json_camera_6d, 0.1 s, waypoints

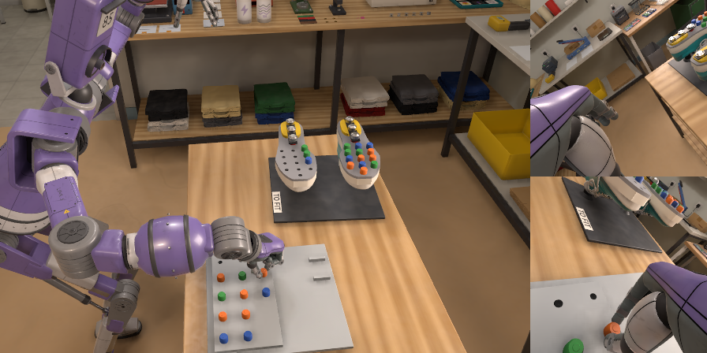R -2 216 1163, 4 78 62, 68 -48 56, 5, tips 15 31 124, 16 58 125, 6 44 70, -10 40 62. L -216 -475 1548, 1 80 60, -100 7 -7, 96, tips 15 12 123, 21 -106 124, 4 -106 125, -13 -107 122. Base. Camera 911, -1 -80 -60
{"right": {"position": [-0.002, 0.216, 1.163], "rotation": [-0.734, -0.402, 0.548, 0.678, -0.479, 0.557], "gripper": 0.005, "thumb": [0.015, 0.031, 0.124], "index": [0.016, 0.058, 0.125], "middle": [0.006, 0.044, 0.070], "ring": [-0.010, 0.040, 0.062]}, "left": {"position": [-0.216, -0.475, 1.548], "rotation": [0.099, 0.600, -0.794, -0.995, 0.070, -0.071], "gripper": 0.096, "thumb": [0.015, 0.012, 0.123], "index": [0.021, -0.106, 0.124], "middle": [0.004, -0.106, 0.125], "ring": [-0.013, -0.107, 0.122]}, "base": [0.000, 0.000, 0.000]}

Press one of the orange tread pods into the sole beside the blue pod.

{"right": {"position": [-0.002, 0.203, 1.155], "rotation": [-0.736, -0.405, 0.542, 0.676, -0.480, 0.560], "gripper": 0.000, "thumb": [0.016, 0.044, 0.120], "index": [0.018, 0.046, 0.121], "middle": [0.006, 0.043, 0.068], "ring": [-0.010, 0.040, 0.060]}, "left": {"position": [-0.215, -0.475, 1.548], "rotation": [0.099, 0.599, -0.794, -0.995, 0.070, -0.071], "gripper": 0.096, "thumb": [0.015, 0.012, 0.123], "index": [0.021, -0.106, 0.124], "middle": [0.004, -0.106, 0.125], "ring": [-0.013, -0.107, 0.122]}, "base": [0.000, 0.000, 0.000]}
